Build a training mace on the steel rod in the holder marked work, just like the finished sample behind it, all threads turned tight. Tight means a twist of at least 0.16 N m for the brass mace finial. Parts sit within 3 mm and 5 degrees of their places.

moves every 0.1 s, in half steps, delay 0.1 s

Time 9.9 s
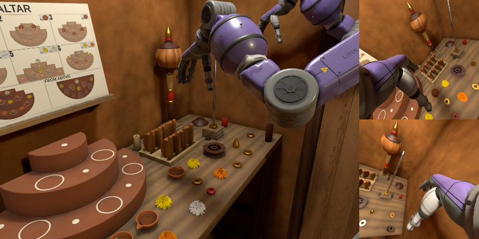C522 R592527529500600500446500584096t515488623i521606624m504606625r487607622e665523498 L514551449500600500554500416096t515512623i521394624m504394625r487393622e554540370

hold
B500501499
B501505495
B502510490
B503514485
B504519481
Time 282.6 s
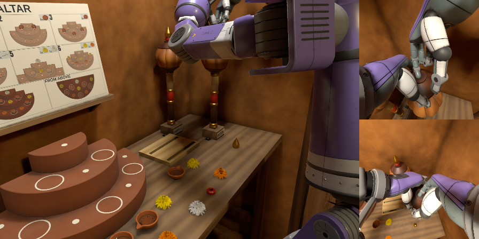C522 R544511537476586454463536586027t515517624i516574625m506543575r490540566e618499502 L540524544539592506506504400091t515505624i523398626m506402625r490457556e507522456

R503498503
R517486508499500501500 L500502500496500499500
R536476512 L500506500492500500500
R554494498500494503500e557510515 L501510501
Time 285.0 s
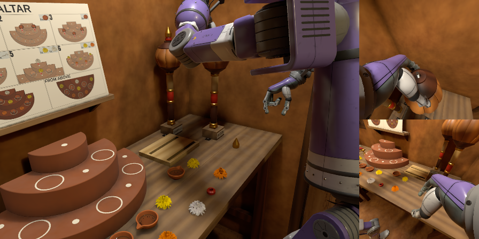C522 R592591482484591461411503545028t515517624i515577626m506543575r490540566e693546474 L540532544539592502506500400091t515505624i523398626m506402625r490457556e508525456

R524552465503488506500
R515530481
R505510494
hold
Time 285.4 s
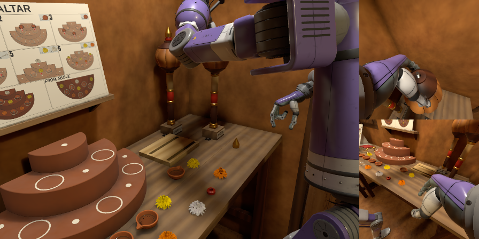C522 R597600476484591461408500538028t515517624i515577626m506543575r490540566e699546468 L540532544539592502506500400091t515505624i523398626m506402625r490457556e508525456

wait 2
Lt500487502i500508502
Lt500494501i500504501m500502500
L500502500t501500500i500499500m500499500
Lt500501500
Lt500501500i500498499m500498500
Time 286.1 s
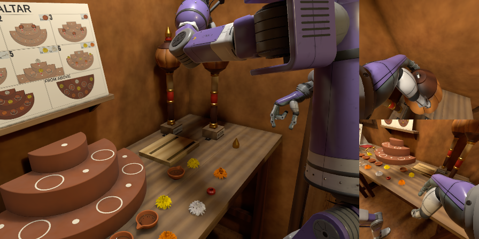C522 R597600476484591461408500539028t515517624i515577626m506543575r490540566e699546468 L540532544539592502506500400093t515507624i524398625m506401625r490457556e508525456

Lt500501500i500499500m500498500
Lt500502500m500496500
Lt500505499i500499500m500494500r500502504
Li500499500r500503506
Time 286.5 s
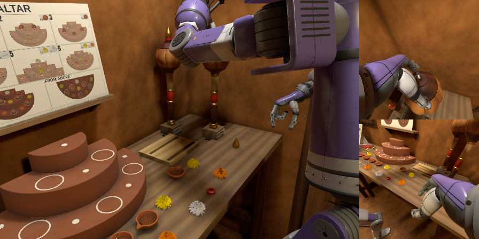C522 R597600476484591461408500539028t515517624i515577626m506543575r490540566e699546468 L540532544539592502506499400096t515510624i524396625m506397625r490457556e508526456

L500498500i500498500r500502508
L499488499
L493472499r500500504
L487452499
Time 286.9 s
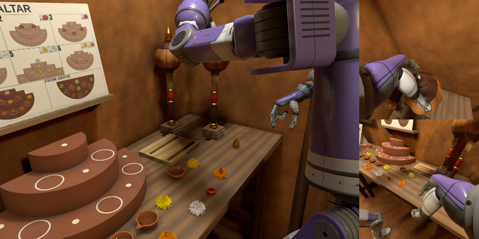C522 R597600476484591461408500539028t515517624i515577626m506543575r490540566e699546468 L540529544539592502506499400096t515513623i524395624m506393625r490460564e508524456

L483438498
L483436498t500499500
L484442499
L487458499
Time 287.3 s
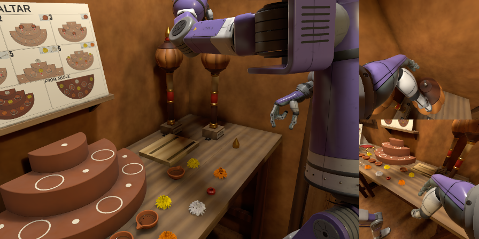C522 R597600476484591461408500539028t515517624i515577626m506543575r490540566e699546468 L537518543539592502506499400096t515512623i524394624m506393625r490460566e508517457

L493480499
hold
hold
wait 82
L509514503500506500500
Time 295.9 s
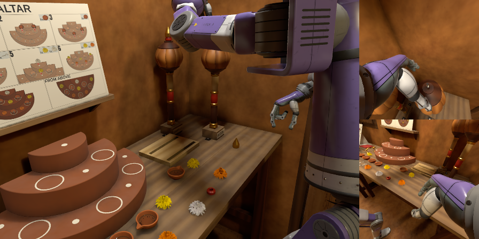C522 R597600476484591461408500539028t515517624i515577626m506543575r490540566e699546468 L535514543539592502506499400096t515512623i524394624m506393625r490460566e508513458

L516530504500512500500
L520542505500516503500
L519544504500518503500
L516544504501514501500
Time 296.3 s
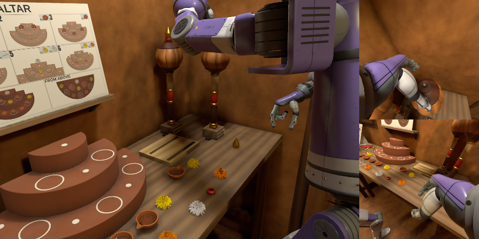C522 R597600476484591461408500539028t515517624i515577626m506543575r490540566e699546468 L539522544538593498495500400096t515512623i524394624m506393625r490460566e510517459

L509540503500508500500e496520496
L504534501500504500500e494518495
L500532500500502500500e496518493
L500528500
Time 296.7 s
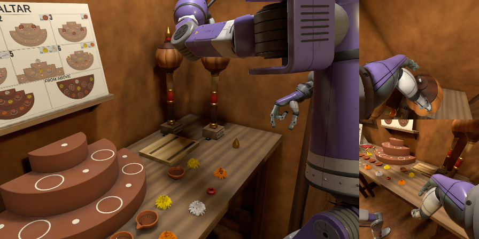C522 R597600476484591461408500539028t515517624i515577626m506543575r490540566e699546468 L540529544537593496491500400096t515512623i524394624m506393625r490460566e509521458

L500528500
L500518500
hold
hold
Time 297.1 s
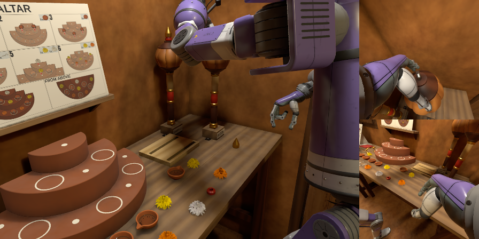C522 R597600476484591461408500539028t515517624i515577626m506543575r490540566e699546468 L540533544537593496491500400096t515512623i524394624m506393625r490460566e509524457

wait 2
L500502500
L501506499
L500510500
L500512500
L500510500
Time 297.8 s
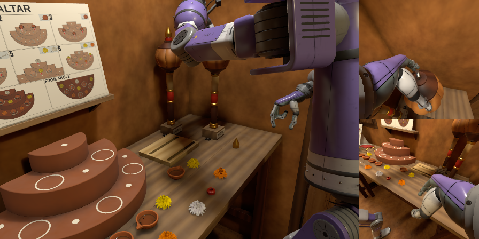C522 R597600476484591461408500539028t515517624i515577626m506543575r490540566e699546468 L540534544537593496491500400096t515512623i524394624m506393625r490460566e509525457

L500510500
L500510500
L500512500m500501500
L500512500
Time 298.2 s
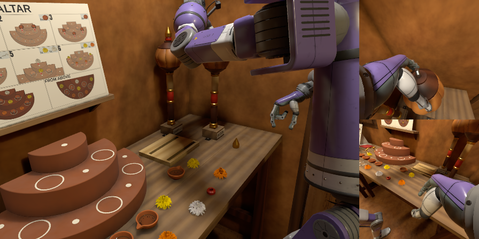C522 R597600476484591461408500539028t515517624i515577626m506543575r490540566e699546468 L540536544537593496491500400096t515512623i524394624m506392625r490460566e509526456

L500512500
L500500500m500503500r500500501
hold
Lm500504500
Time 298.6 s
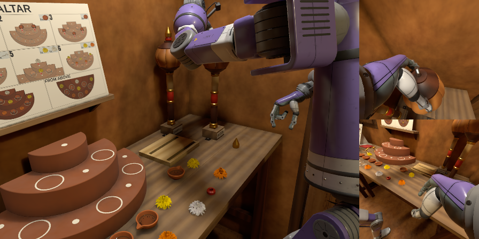C522 R597600476484591461408500539028t515517624i515577626m506543575r490540566e699546468 L540537544537593497491500400096t515513622i524394624m506392625r490460566e509526456

Lm500503501
Lt500498500m500504501
hold
Lt499497500m500504501
L500500500500502500500t499495501
L500500500500504500500
L501500501500508500500
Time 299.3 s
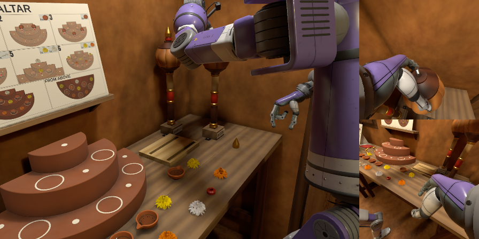C522 R597600476484591461408500539028t515517624i515577626m506543575r490540566e699546468 L540537544537593496490500400096t515512622i524394624m507393625r490460566e509526456

L501500501500510500500m500505501
L500500500500508500500
L500500500
L499494501
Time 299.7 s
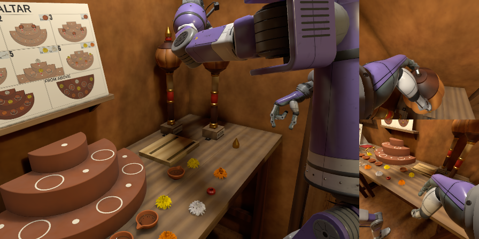C522 R597600476484591461408500539028t515517624i515577626m506543575r490540566e699546468 L540537544537593494485500401096t515511622i524394624m506393625r490460566e510525457

L494478500
L490458502m499505501
L483442503
L482436502t500502500m500498500
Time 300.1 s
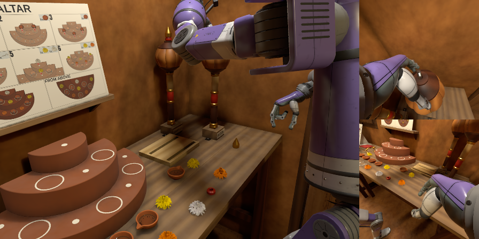C522 R597600476484591461408500539028t515517624i515577626m506543575r490540566e699546468 L539531544537593494484500401096t515508623i524394624m506397626r490460566e510520459

L482438502t500504500m501496499
L487456502
L493478502
hold
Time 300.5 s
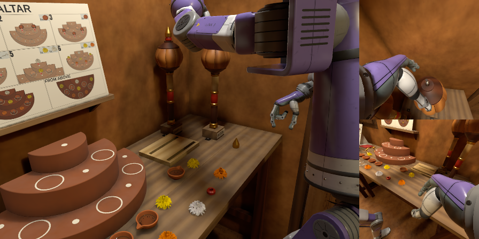C522 R597600476484591461408500539028t515517624i515577626m506543575r490540566e699546468 L536520545537593494484500401096t515512623i524394624m507394625r490460566e511513460

L500500500
hold
hold
Li498500500m499513500
Li495500500m498539491
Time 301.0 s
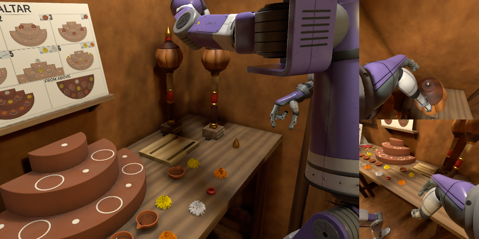C522 R597600476484591461408500539028t515517624i515577626m506543575r490540566e699546468 L536520545537593494484500401096t515512623i524394624m507394625r490460566e511512460

Li493500500m499556468
Li494500500m501546454
Lm502522461
hold
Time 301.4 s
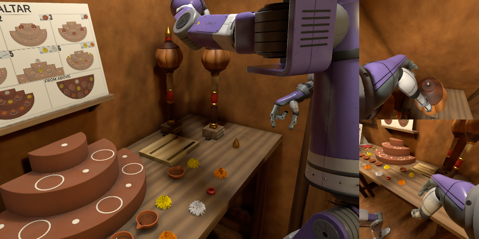C522 R597600476484591461408500539028t515517624i515577626m506543575r490540566e699546468 L536520545537593494484500401075t515512623i517394624m505451595r490460566e511512460

Lm500501493
hold
L498494496t500496501i499504501
L495478485t500491501i499510501
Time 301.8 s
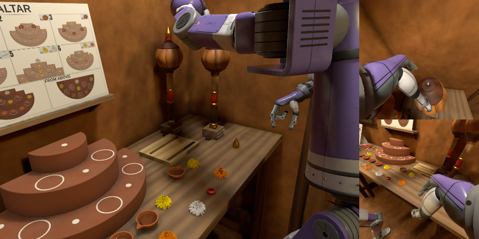C522 R597600476484591461408500539028t515517624i515577626m506543575r490540566e699546468 L536520545537593494484500401071t515512623i516396624m506457574r490460566e511512460

L492470462500502497500t500489501i499512501
L486476427t500487500i500510499
L483494402500502497500t500488500i500510499
L481510392498502496500t500488500i500511500
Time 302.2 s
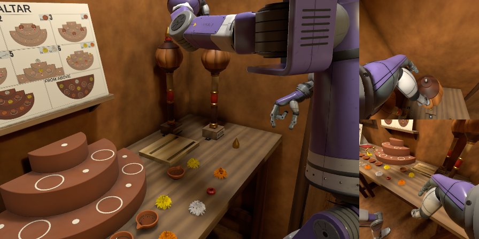C522 R597600476484591461408500539028t515517624i515577626m506543575r490540566e699546468 L533515534538592494484501401049t515498624i515410625m506457574r490460566e502518453

L481524392497502494500t500496500i500504500e437554427
L482534396498502496500i500501500
L482544399498504496500t500496500i500502500
L483552402497504494500t500496500i500506500r500500499
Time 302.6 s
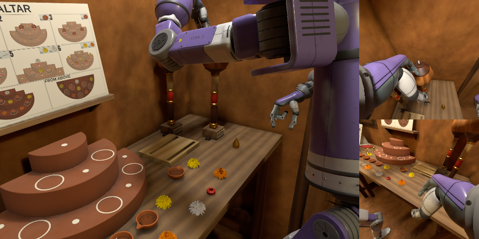C522 R597600476484591461408500539028t515517624i515577626m506543575r490540566e699546468 L529520512540591495483501401039t515491624i515417625m506457574r490460566e490529437

L483562404497504494500t500499500i500501500r500500499
L484564411t500499500i500501500r500500499
L484570414498504496500i500499500r500500501
L486574416r500500501
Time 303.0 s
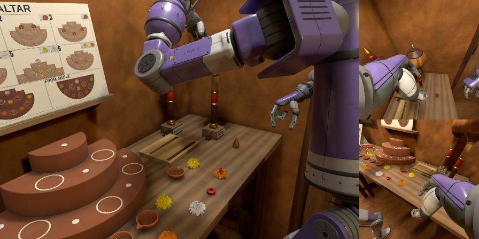C522 R597600476484591461408500539028t515517624i515577626m506543575r490540566e699546468 L526531495542590493482501402035t515488624i515420625m506457574r490460565e484538422

L487578420498502496500
L486580421497502494500
L486580427e508520387
L486584430498502496500
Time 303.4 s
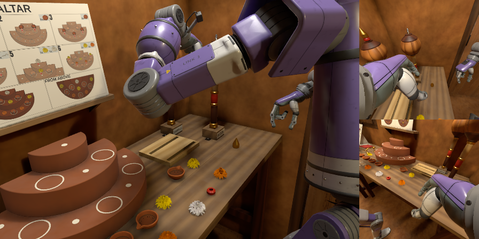C522 R597600476484591461408500539028t515517624i515577626m506543575r490540566e699546468 L523547477545589493481502402034t515487624i515420625m506457574r490460566e482545396

L488588431498504496500
L489590432
L489590435497502497500e544534418
L489592438498502496500
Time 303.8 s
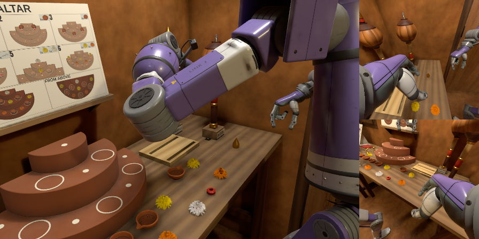C522 R597600476484591461408500539028t515517624i515577626m506543575r490540566e699546468 L520565463547588492479502402034t515487624i515420625m506457574r490460566e487549374

L489594438
L491596439499502499500
L491596442497502497500
L490598444498502496500
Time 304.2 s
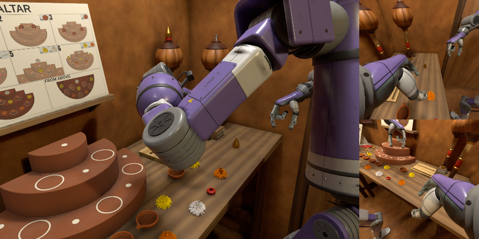C522 R597600476484591461408500539028t515517624i515577626m506543575r490540566e699546468 L518587448549587491478502403034t515487624i515420625m506457574r490460566e501557357

L490598447
L491596451499502499500
L496598455499502499500
L502598466499502499500
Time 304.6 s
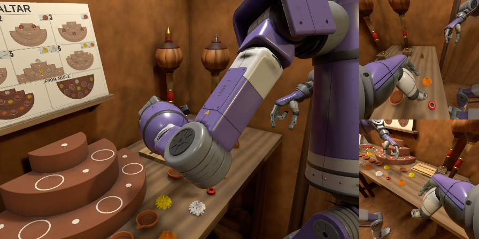C522 R597600476484591461408500539028t515517624i515577626m506543575r490540566e699546468 L516605439551585490477503403034t515487624i515420625m506457574r490460566e508560351

L506592476
L511576485
L510552493
L504526498
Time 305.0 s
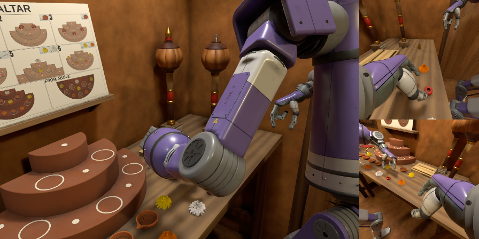C522 R597600476484591461408500539028t515517624i515577626m506543575r490540566e699546468 L518625433552585489476502403034t515487624i515420625m506457574r490460566e515566352

L500508500500500500500
L500500500
hold
hold
